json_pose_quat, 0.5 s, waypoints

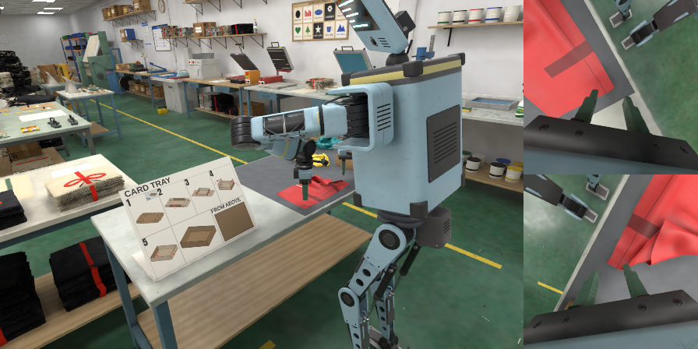R 288 -155 868, 1 0 -100, 72 69 1, 44. L 282 163 870, -1 -2 -100, -71 71 0, 44. Base. Camera -513 1046 1474, 71 -58 -40, -65 -76 -5
{"right": {"position": [0.288, -0.155, 0.868], "rotation": [0.003, 0.391, 0.920, 0.001], "gripper": 0.044}, "left": {"position": [0.282, 0.163, 0.870], "rotation": [0.008, 0.382, -0.924, 0.005], "gripper": 0.044}, "base": [0.000, 0.000, 0.000]}

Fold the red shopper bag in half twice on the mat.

{"right": {"position": [0.287, -0.157, 0.814], "rotation": [0.009, 0.372, 0.928, 0.014]}, "left": {"position": [0.278, 0.166, 0.816], "rotation": [0.004, 0.379, -0.925, 0.011]}}
